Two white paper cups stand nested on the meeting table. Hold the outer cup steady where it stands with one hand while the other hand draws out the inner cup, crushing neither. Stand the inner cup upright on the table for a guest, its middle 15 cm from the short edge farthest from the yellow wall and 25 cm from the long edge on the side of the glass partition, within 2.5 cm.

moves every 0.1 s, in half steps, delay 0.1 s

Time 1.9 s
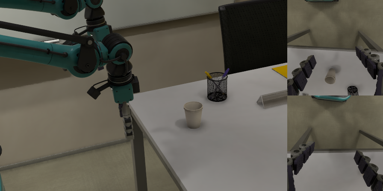C527 R481670543501598522484479596093e390574483 L460665629513599492444515582093e367575573

R553544593551540511500 L554558524472440476500
R552542591551540514500 L554558524470440478500
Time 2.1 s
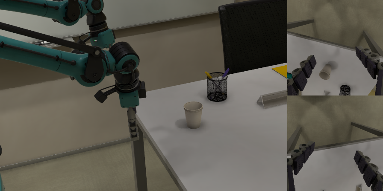C527 R485674551502594535496465594093e396575485 L464670631522597487432525569093e370576576

R550542588551540517500 L553558523469440479500
R549540586550540519500 L553556523466442478500
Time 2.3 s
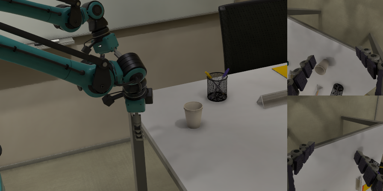C527 R490678559503588548508452587093e402576488 L469676633531594483423535553093e373577580

R547538585550542522500 L551554521463442481500
R548536582549542528500 L553552520461442482500
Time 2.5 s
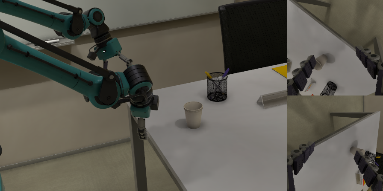C527 R494682567504580560521441578093e409578491 L474681635540590480418544535093e377579584

R545536581549540531500 L552550518459442483500
R545536579550540532500 L552550518457444483500
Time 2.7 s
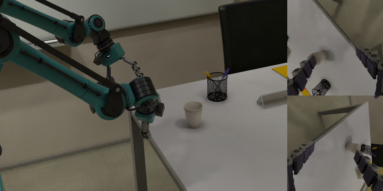C527 R498686574506571570535433565093e416582494 L479686637548585477416552515093e380582588

R544534577548538533500 L551548517454446483500
R543532576548538536500 L549546518452446484500
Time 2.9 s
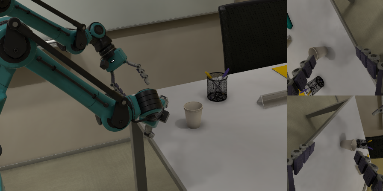C527 R502689581508561579549429551093e423586497 L483690639556579475418556494093e384585592

R543530576548538539500 L548544516451448485500
R540530572547536542500 L548544513449448486500
